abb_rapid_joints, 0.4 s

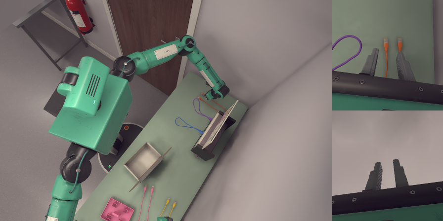R joints 57 81 -42 132 52 -47 46, 580 -325 578, 91 28 -32, -29 96 0, 23. L joints 75 54 -105 76 83 -87 -6, 544 505 142, -36 24 -90, 51 86 3, 36. Torso joints 838. Base. Camera 411 -190 1396, -8 35 -93, 95 32 4
T_ROB_R: MoveAbsJ [57.2,80.9,-41.8,131.9,52.0,-46.6,46.0], vmax, fine, tool0;
T_ROB_R: g_MoveTo 22.6;
T_ROB_L: MoveAbsJ [74.8,54.4,-104.7,75.9,82.9,-86.8,-5.7], vmax, fine, tool0;
T_ROB_L: g_MoveTo 35.6;
Set_torso [837.7];
Set_base [0.0,0.0,0.0];

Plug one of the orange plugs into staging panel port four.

T_ROB_R: MoveAbsJ [57.3,80.9,-41.7,131.9,52.2,-46.6,46.0], vmax, fine, tool0;
T_ROB_L: MoveAbsJ [69.8,47.0,-104.7,59.0,88.9,-90.5,-5.4], vmax, fine, tool0;
Set_base [-0.1,0.0,0.0];
